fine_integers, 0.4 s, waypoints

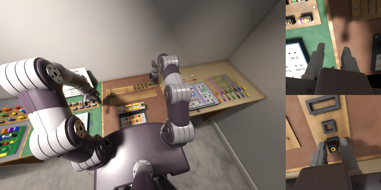R 561 -243 33, -1 0 -100, 100 -2 -1, 28. L 398 244 135, -1 0 -100, -33 -94 0, 33. Base. Camera 10 -15 754, 51 -11 -85, -22 -98 0
56051,-24325,3310,-22421,-21903,81,2775,39814,24377,13520,30972,-5248,-114,3330,0,0,0

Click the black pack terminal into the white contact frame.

55994,-24330,3110,-22456,-21934,41,2775,39822,24355,13519,30964,-5247,-112,3330,-4,8,2
